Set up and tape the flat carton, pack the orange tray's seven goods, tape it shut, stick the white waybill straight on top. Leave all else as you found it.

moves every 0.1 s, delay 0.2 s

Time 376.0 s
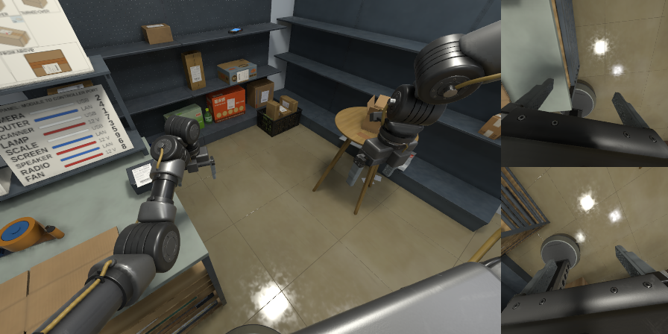C545 R579603342500600500596500528110e608493308 L450635368501600500596500529110e442604293 E483545

B500500413
B500500412
B500500413
B500500414
B500500417
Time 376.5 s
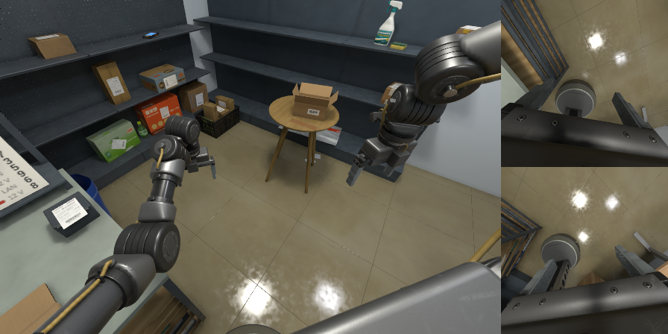C545 R579603342500600500596500528110e608493308 L451635368500600500596500529110e442604293 E483545

B500500418
B500500422
B500500423
B500500429
B500500432
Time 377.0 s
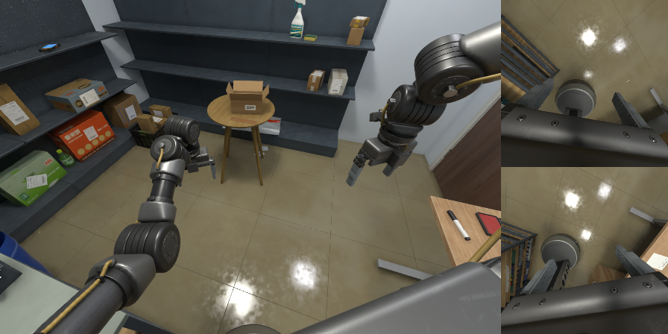C545 R579603342500600500596500528110e611493305 L450635368500600500596500529110e444604295 E483545

R499500500 B500500435
B500500441
B500500444
L499500499 B500500451
R499499500 B500500457
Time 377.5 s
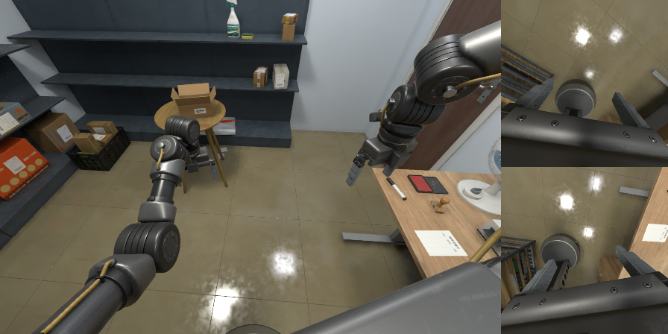C545 R579603342500600500596500528110e611493305 L450635368500600500596500529110e444604295 E483545

L498500500 B500500462
B500500468
R499500500 B500500475
L499500499 B500500481
B500500486
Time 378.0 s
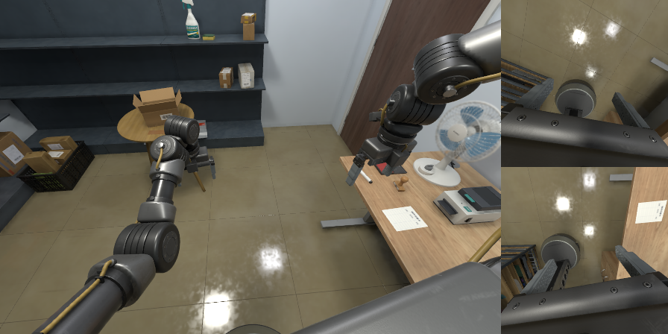C545 R579603342500600500596500528110e610493306 L450635368500600500596500529110e443604295 E483545

R498500500 L498500499 B500500493
B498500498
B492500500
B483500500
B474500501
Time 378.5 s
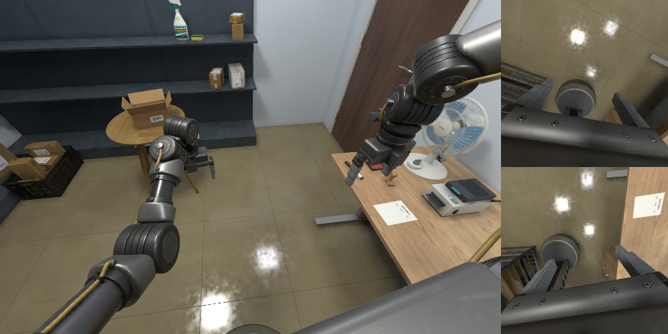C545 R579603342500600500596500528110e611493305 L450636367501600500596500529110e444605294 E483545

B466500500
R501498497 B458500500
B452500499
L500500500 B445500500
B439500500
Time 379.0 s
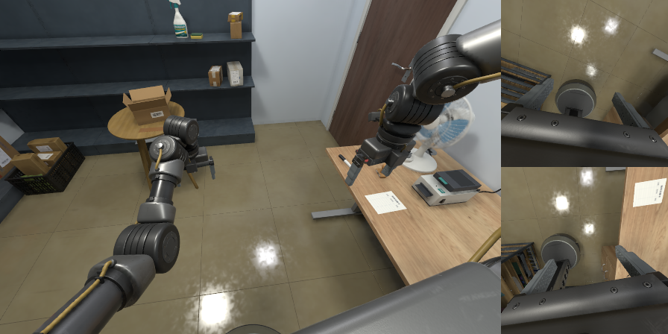C545 R579603342500600500596500528110e611493305 L450635368501600500596500529110e444605295 E483545

B435500500
B431500499
B428500499
B429500499
B428500499
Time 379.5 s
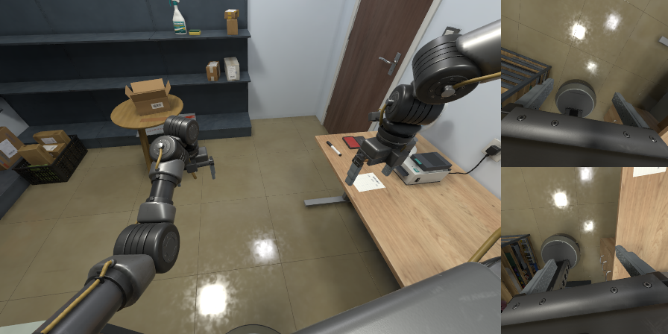C545 R579603342500600500596500528110e609493309 L450635368501600500596500529110e443605298 E483545

B430500499
B431500499
B433500499
B438500500
B443500500
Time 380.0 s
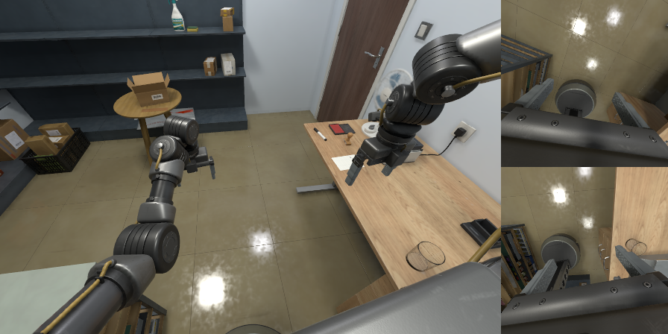C545 R579603342500600500596500528110e610493306 L450635368500600500596500529110e444605295 E483545

B449500500
B455500499
B463500499
B471500500
B479500500
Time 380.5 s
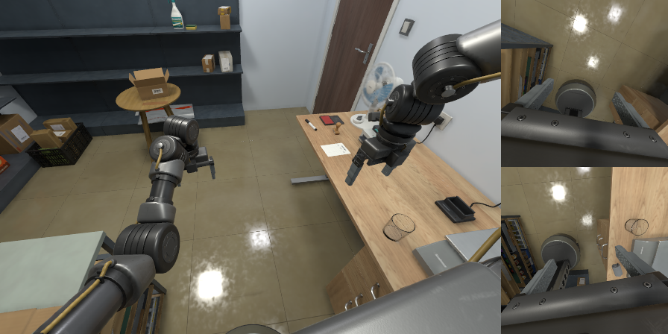C545 R579603342500600500596500528110e610493306 L450635368500600500596500529110e444605296 E483545

B487500500
B495500501
B499500506
B501500514
B500500524
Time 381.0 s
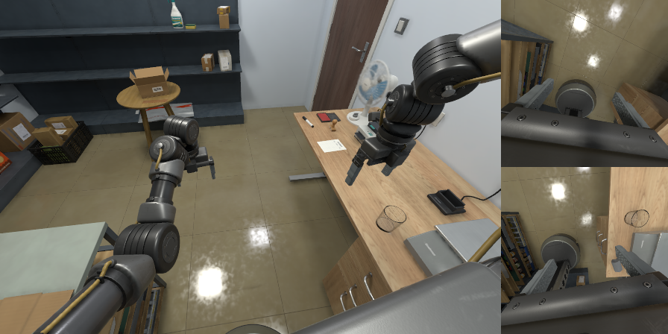C545 R579603342500600500596500528110e610493306 L450635368500600500596500529110e444605295 E483545

B500500532
R498499499 L498500498 B500500540
L498500499 B500500548
B500500556
B500500561
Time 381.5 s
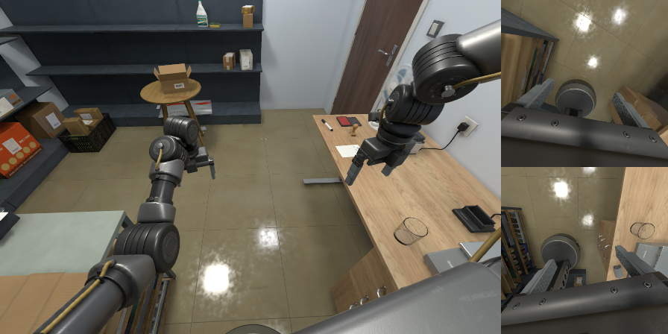C545 R578603342500600500596500528110e612493304 L450635368500600500596500529110e445605296 E483545

B500500567
R498499500 L499499499 B500500573
B500500577
L498500499 B500500580
B500500582
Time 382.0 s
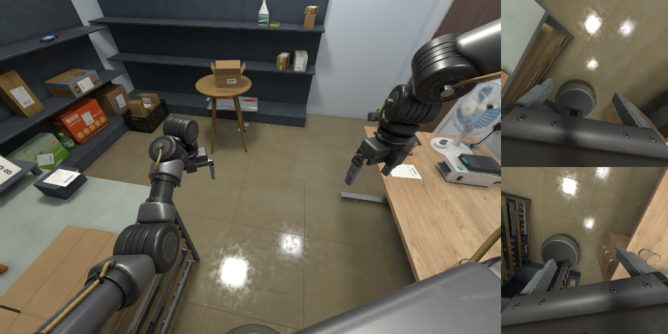C545 R578603342500600500596500528110e610492306 L449635368500600500596500529110e444605295 E483545

B500500584
B500500584
B500500583
B500500583
B500500580
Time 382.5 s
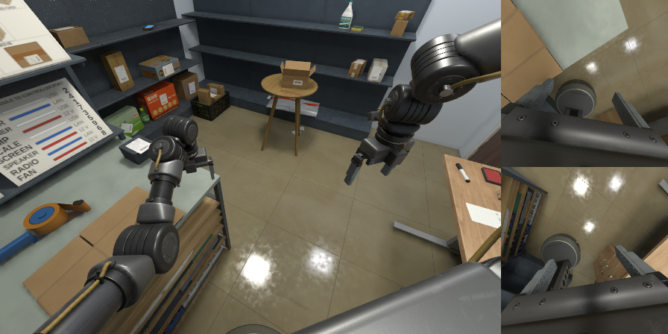C545 R578603342500600500596500528110e610492306 L449635367501600500596499529110e444605295 E483545

B500500575
B500500572
B500500566
L501499500 B500500560
R501500499 B500500555
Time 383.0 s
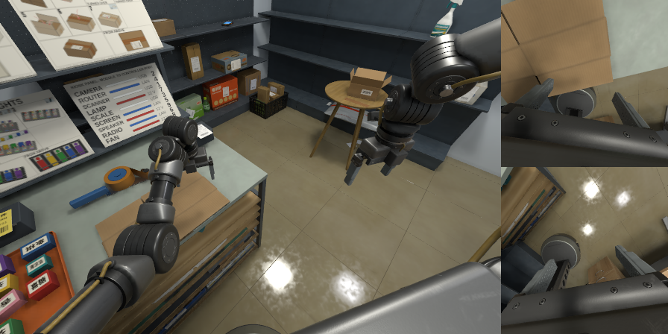C545 R578603342500600500596500528110e610492306 L449635367501600500596499529110e444605295 E483545

B500500547
R501500499 B500500539
L501500500 B500500529
B500500520
R502500499 B500500512
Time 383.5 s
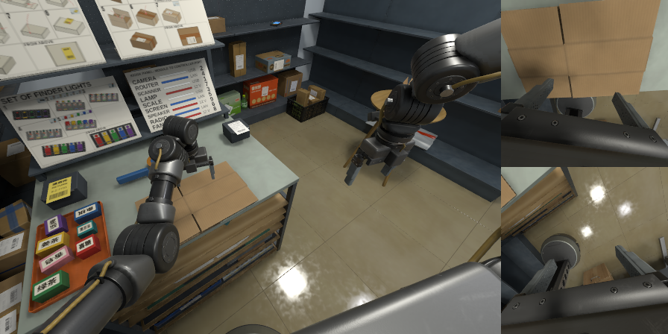C545 R578603342500600500596500528110e611492304 L450635368501600500596499529110e445605295 E483545

R502500499 L502499500
hold
hold
hold
hold
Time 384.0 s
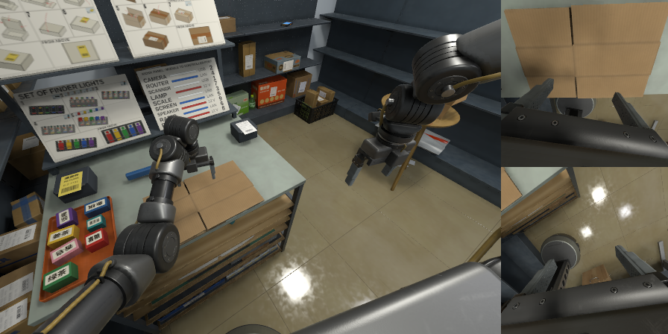C545 R579603342500600500596500528110e610493305 L450635368501600500596500529110e444605295 E483545

E501500
E514502
E538504
E560507
E566507
E549505
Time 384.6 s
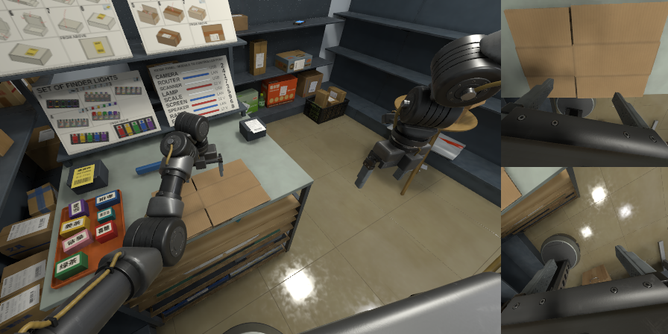C546 R591602332500600500599500517110e619492292 L467635373500600500598500517110e452604301 E490546

hold
hold
hold
hold
hold
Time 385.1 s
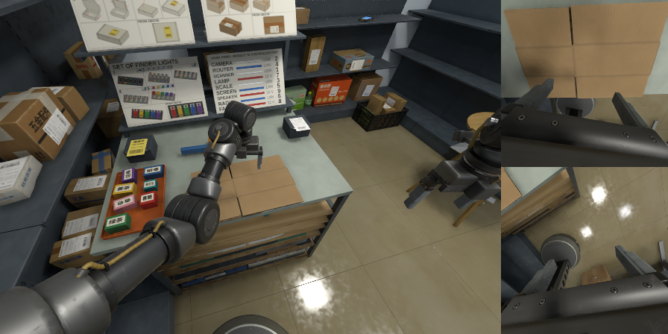C547 R607602315500600500600500500110e627492270 L491635376500600500600500500110e465604308 E500547

hold
R504511491510500505500 L501505504511500502497
R505523482520500510495 L502509509522500503493
R499537478526498513500 L503511508528501504500
R488544483526495512493 L506508508529502503496
R473548494522491509500 L505511509529505501500
R460547505518488506500 L502513513528507500495
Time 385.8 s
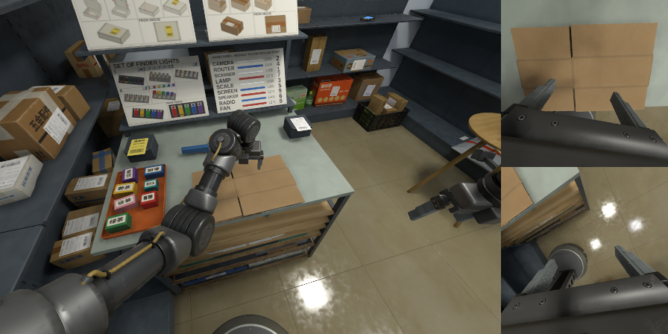C547 R608613309487596526599513503103e650516247 L492638380496596528600504500098e456616302 E500547

R453544512515486503500 L502514513527511499500
R451539514514484502497 L505514511526514499495
R451534515513483500500e492620499 L509514508524519498500
R449530517512481498500e479611509 L511515507521522498493
R445525521512479496500e468593522 L510518507516527497500
